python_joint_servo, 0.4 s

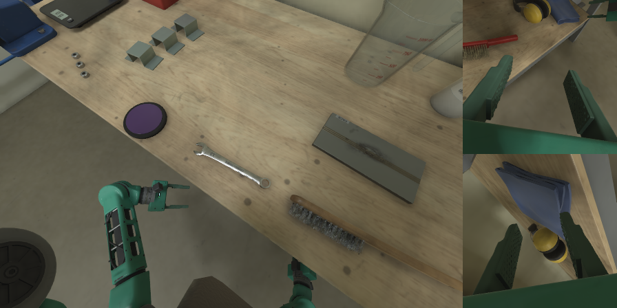R joints 48 -36 11 84 82 -56 28, 310 -335 328, 80 14 -59, -60 30 -74, 49. L joints 62 -59 27 114 105 -138 121, 199 223 531, 49 -69 -53, -82 -57 0, 66. Torso joints 5. Base. Camera 247 31 1202, 30 20 -93, 55 -83 0
right.servo_j([0.840, -0.629, 0.196, 1.471, 1.428, -0.977, 0.480])
right.gripper.move(0.049)
left.servo_j([1.085, -1.034, 0.473, 1.995, 1.840, -2.417, 2.110])
left.gripper.move(0.066)
torso.move(0.005)
base.move(0.000, 0.000, 0.000)

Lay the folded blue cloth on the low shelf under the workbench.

right.servo_j([0.890, -0.763, 0.286, 1.611, 1.395, -1.076, 0.911])
right.gripper.move(0.060)
left.servo_j([1.086, -1.034, 0.473, 1.995, 1.841, -2.419, 2.111])
